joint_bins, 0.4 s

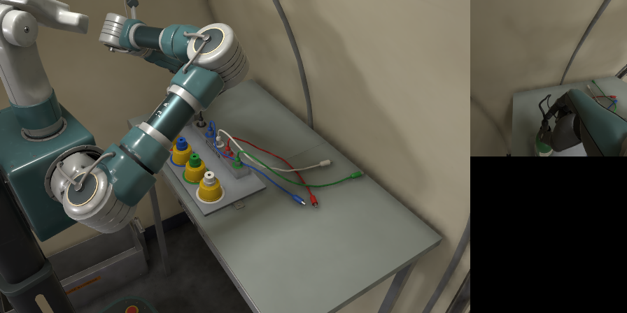R joints 118 -1 -94 104 -109 99 -22, 480 179 205, 41 37 -83, 70 -71 3, 11, tips 15 28 125, 15 65 126, 6 43 73, -10 40 66, -22 38 59. Torso joints 629. Base. Camera -93 -688 794, 50 55 -67, 74 -67 0

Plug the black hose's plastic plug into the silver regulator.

131 125 135 99 155 129 63 29 128 128 128 128 128 128 128 128 128 128 128 128 128 128 128 128 128 128 128
